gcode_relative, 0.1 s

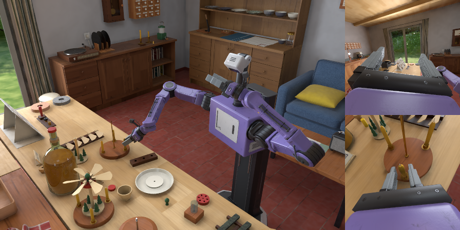R 609 -402 826, 62 -47 -63, -60 -80 0, 32. L 330 96 1369, 47 -81 34, -78 -57 -27, 94. Base. Camera 1132 1113 1852, -44 -77 -47, -86 50 -1

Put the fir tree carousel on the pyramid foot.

T1 G91 G1 X-8.1 Y3.6 Z8.5 A0.0 B0.0 C0.2 S31.8
